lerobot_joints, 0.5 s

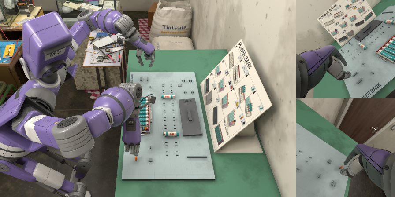R joints 159 39 -118 115 -81 110 -25, 455 -226 65, 1 0 -100, 1 -100 0, 8, tips 15 30 125, 15 63 125, 6 44 74, -10 40 66. L joints 149 73 -94 121 85 -75 40, 489 251 111, 0 -1 -100, -98 18 0, 13, tips 15 -27 124, 15 -66 125, 6 -43 74, -10 -40 66. Torso joints 340. Base. Camera 509 -857 911, -1 73 -68, 100 0 -1
{"right_j1.pos": 158.8, "right_j2.pos": 38.9, "right_j3.pos": -118.1, "right_j4.pos": 114.6, "right_j5.pos": -81.4, "right_j6.pos": 109.8, "right_j7.pos": -25.5, "right_grip.pos": 9, "right_thumb_x.pos": 15.2, "right_thumb_y.pos": 30.2, "right_thumb_z.pos": 124.7, "right_index_x.pos": 15.5, "right_index_y.pos": 63.1, "right_index_z.pos": 125.3, "right_middle_x.pos": 6.1, "right_middle_y.pos": 43.6, "right_middle_z.pos": 74.5, "right_ring_x.pos": -9.7, "right_ring_y.pos": 40.1, "right_ring_z.pos": 65.9, "left_j1.pos": 148.8, "left_j2.pos": 72.6, "left_j3.pos": -93.7, "left_j4.pos": 120.9, "left_j5.pos": 84.8, "left_j6.pos": -75.1, "left_j7.pos": 40.2, "left_grip.pos": 13, "left_thumb_x.pos": 14.8, "left_thumb_y.pos": -26.8, "left_thumb_z.pos": 124.2, "left_index_x.pos": 15.4, "left_index_y.pos": -66.2, "left_index_z.pos": 125.3, "left_middle_x.pos": 6.2, "left_middle_y.pos": -43.2, "left_middle_z.pos": 73.8, "left_ring_x.pos": -9.9, "left_ring_y.pos": -40.4, "left_ring_z.pos": 65.7, "t1.pos": 340.3, "forward.pos": 0.0, "left.pos": 0.0, "turn_left.pos": 0.0}

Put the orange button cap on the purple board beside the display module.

{"right_j1.pos": 157.9, "right_j2.pos": 41.0, "right_j3.pos": -119.2, "right_j4.pos": 116.2, "right_j5.pos": -83.7, "right_j6.pos": 109.3, "right_j7.pos": -25.5, "right_grip.pos": 9, "right_thumb_x.pos": 15.3, "right_thumb_y.pos": 29.9, "right_thumb_z.pos": 124.7, "right_index_x.pos": 14.9, "right_index_y.pos": 63.5, "right_index_z.pos": 125.2, "right_middle_x.pos": 6.0, "right_middle_y.pos": 43.3, "right_middle_z.pos": 74.2, "right_ring_x.pos": -9.7, "right_ring_y.pos": 40.1, "right_ring_z.pos": 66.0, "left_j1.pos": 148.8, "left_j2.pos": 72.6, "left_j3.pos": -93.7, "left_j4.pos": 120.8, "left_j5.pos": 84.8, "left_j6.pos": -75.2, "left_j7.pos": 40.2, "left_grip.pos": 13, "left_thumb_x.pos": 14.9, "left_thumb_y.pos": -26.8, "left_thumb_z.pos": 124.1, "left_index_x.pos": 15.3, "left_index_y.pos": -66.4, "left_index_z.pos": 125.3, "left_middle_x.pos": 6.1, "left_middle_y.pos": -43.1, "left_middle_z.pos": 73.9, "left_ring_x.pos": -9.9, "left_ring_y.pos": -40.4, "left_ring_z.pos": 65.8, "t1.pos": 340.3, "forward.pos": 0.0, "left.pos": 0.2, "turn_left.pos": 0.0}
